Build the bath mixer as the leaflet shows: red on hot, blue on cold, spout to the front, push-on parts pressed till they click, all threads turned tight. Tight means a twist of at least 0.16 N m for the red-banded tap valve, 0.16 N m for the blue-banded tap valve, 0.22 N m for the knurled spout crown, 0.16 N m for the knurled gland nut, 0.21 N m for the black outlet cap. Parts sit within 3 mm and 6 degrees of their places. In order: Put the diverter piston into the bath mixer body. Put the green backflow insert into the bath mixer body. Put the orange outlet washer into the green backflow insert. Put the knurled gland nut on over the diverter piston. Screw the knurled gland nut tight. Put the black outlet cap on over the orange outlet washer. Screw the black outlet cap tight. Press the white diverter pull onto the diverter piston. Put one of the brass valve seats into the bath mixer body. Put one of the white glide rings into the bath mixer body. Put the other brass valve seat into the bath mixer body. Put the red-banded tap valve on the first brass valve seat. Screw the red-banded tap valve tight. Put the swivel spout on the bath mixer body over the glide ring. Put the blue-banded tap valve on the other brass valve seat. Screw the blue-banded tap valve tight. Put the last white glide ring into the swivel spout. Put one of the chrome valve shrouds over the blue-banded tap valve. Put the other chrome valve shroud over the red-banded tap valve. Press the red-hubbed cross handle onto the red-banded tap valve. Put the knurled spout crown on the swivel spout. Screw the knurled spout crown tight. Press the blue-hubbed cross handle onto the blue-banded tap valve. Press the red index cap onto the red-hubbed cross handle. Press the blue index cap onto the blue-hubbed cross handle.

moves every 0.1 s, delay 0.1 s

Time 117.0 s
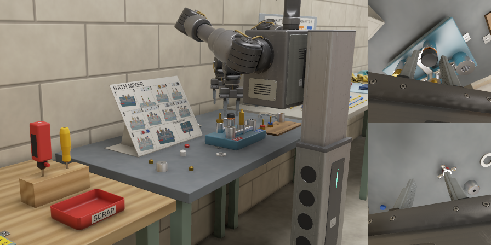C512 R552589798500600500599500490056e608494788 L556587712500600499599500513041e508486689

L500499500500448501500
L501499499500448501500
L500499499500448500500
L500499500500448500500e498506500
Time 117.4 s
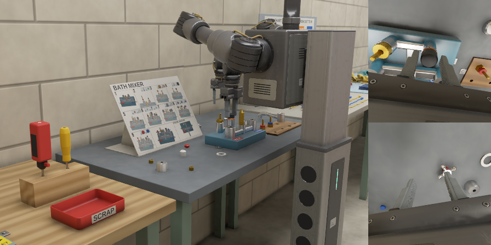C512 R552589798500600500599500490056e608494788 L556587712500600499561501579041e506489690

L499499500500448501500
L500498500500448501500
L501498500500448500500
L500499500500448500500e499503500
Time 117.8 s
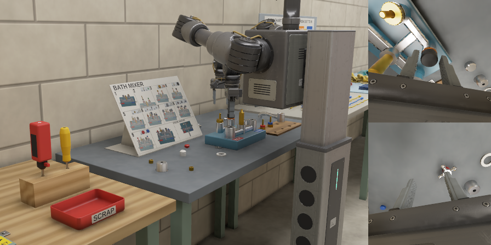C512 R552589798500600500599500490056e608494788 L556587712500600499487501599041e505492690

L500499500500448500500e503492500
L500499500500448500500
L500499499500451501500
L500499499500469500500
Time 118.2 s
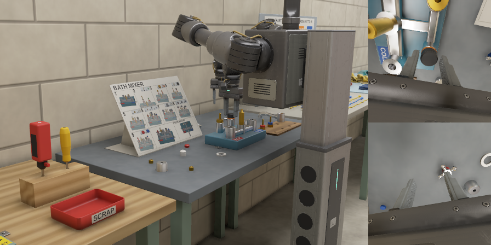C512 R552589798500600500599500490056e608494788 L556587712500600499416500554041e505493690

L500499500500489500500
L500499500e501497500
L500499500500500500482
hold
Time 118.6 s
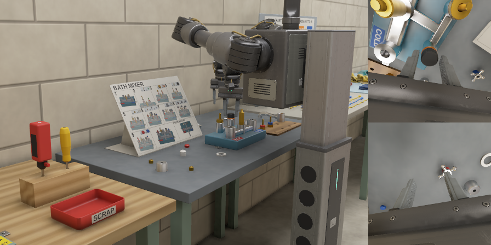C512 R552589798500600500599500490056e608494788 L556587712500600500407500538041e505493690

hold
hold
L500499500500504500500
L500499500500522500500
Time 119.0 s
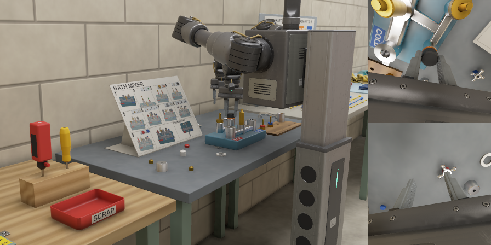C512 R552589798500600500599500490056e608494788 L556587712500600500407500537031e505493690

L500499500500542500490
L500499500500551500500e504492500
L500499500500552500500
L499499500500552499500
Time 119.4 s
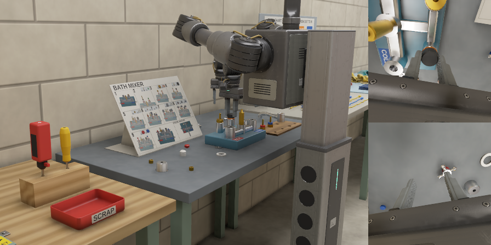C512 R552589798500600500599500490056e608494788 L556587712500600500446500584031e506490690

L499499500500552499500e503491499
L499499500500552500500
L499499500500553500500
L499499501500553500500
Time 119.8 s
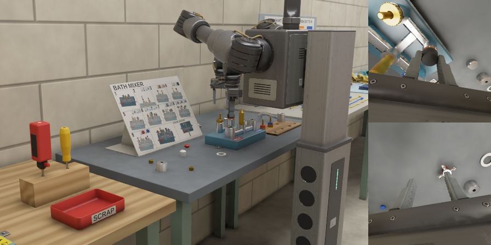C512 R552588798500600500599500490056e608494788 L556587711500600500521500598031e507487689

L499499501500552500500
L499499501500552500500e507490500
L499499501500553500500
L499499501500553500500
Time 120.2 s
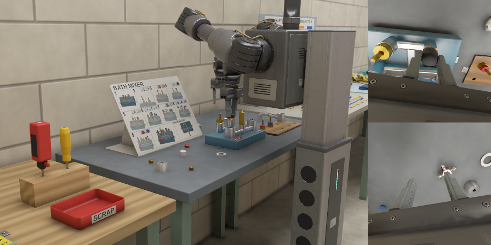C512 R552589798500600500599500490056e608494788 L556587711500600499584500554031e509483689

L500499501500552500500
L500499501500552500500
L500499502500553500500e507490500
L500499502500552499500
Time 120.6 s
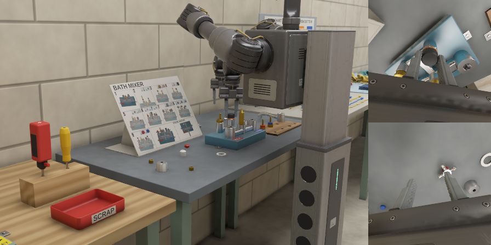C512 R552588798500600500599500490056e608494788 L555587711500600499598500479031e512480689

L500499501500553499500
L501499501500552499500
L501499501500552499500e507491500
L501499501500553499500
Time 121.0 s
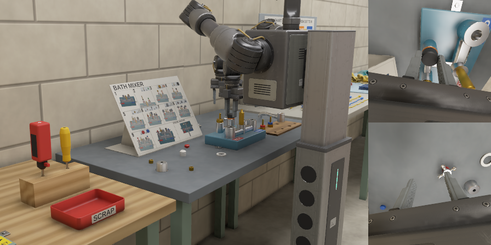C512 R552589798500600500599500490056e608494788 L555587711499600499562500422031e513478689

L501499501500553499500
L501499501499552499500e498502500
L501499501499552499500
L501499500499553499500
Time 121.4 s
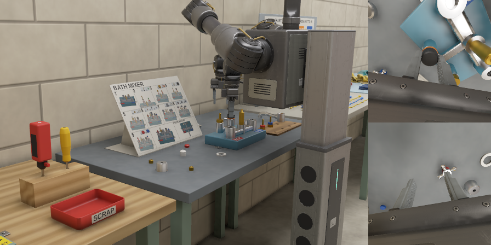C512 R552589798500600500599500490056e608494788 L555587712499600500488500401031e515476689

L501499500499552500500
L501499500500552500500
L501499500500549500500
L501499500500531500500
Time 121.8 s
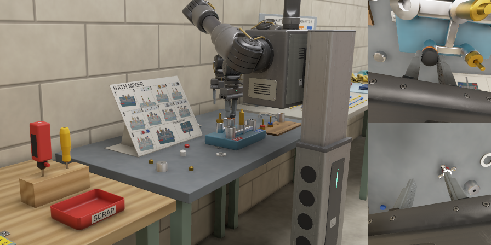C512 R552589798500600500599500490056e608494788 L555588712500600500422500438031e516474689

L501499500500511500500
L501499500500502500500
hold
L501499500500500500511
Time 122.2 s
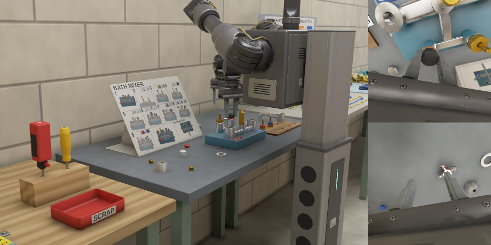C512 R552589798500600500599500490056e608494788 L555588712500600500407500462031e518473689

hold
hold
hold
L499499499500496500500
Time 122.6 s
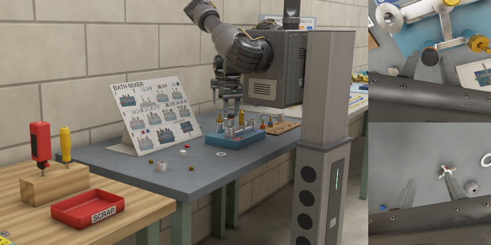C512 R552589798500600500599500490056e608494788 L556588712500600500407500462042e518474689

L499499499500478500500
L500499500500458500500
L500499500500449500500e495506500
L500499500500448500500
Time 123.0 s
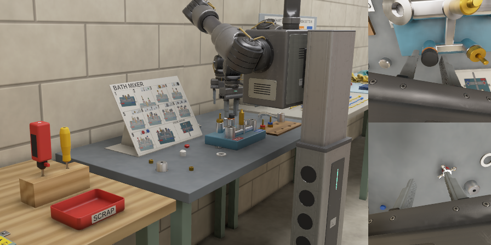C512 R552589798500600500599500490056e608494788 L556588712500600500424500435042e516475689

L500499500500448500500
L500498500500448500500
L500499499499448500500
L500499500500448501500e496506501
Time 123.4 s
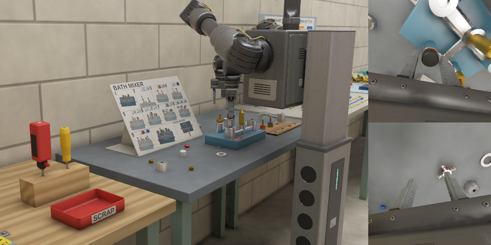C512 R552589798500600500599500490056e608494788 L556587712500600500492500400042e513478689

L500499500500448501500
L500499499500448500500
L500499500500447500500e496507500
L500499500500448500500
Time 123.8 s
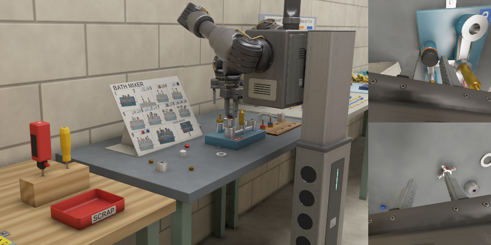C512 R552589798500600500599500490056e608494788 L556587712500600499573499431042e510482689

L500499500500449501500
L500499499500448501500
L500499499500448500500e496506500
L500499500500448500500
